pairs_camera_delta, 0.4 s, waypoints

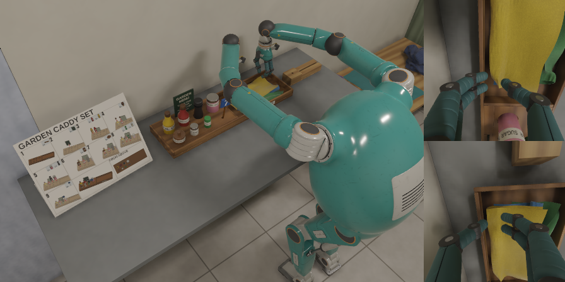R 238 -326 1889, 1 68 74, 59 59 -55, 22, tips 0 -20 145, 12 19 146, -12 19 147. L 82 -247 1814, 1 68 74, 58 60 -56, 22, tips 0 20 145, 12 -19 146, -12 -19 147. Base. Camera 2074, 0 -67 -74

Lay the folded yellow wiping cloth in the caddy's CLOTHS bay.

R: position x=-2 y=-30 z=-28 rotation rx=+6.1 ry=-3.2 rz=+2.8 thumb thumb_x=+0 thumb_y=+0 thumb_z=+0 index index_x=+0 index_y=+1 index_z=+0 middle middle_x=+0 middle_y=+1 middle_z=+0 | L: position x=-2 y=-29 z=-29 rotation rx=+5.9 ry=-3.1 rz=+2.9 thumb thumb_x=+0 thumb_y=+0 thumb_z=+0 index index_x=+0 index_y=+0 index_z=+0 middle middle_x=+0 middle_y=+0 middle_z=+0 | base forward=+0 left=+0 turn_left=+0.0
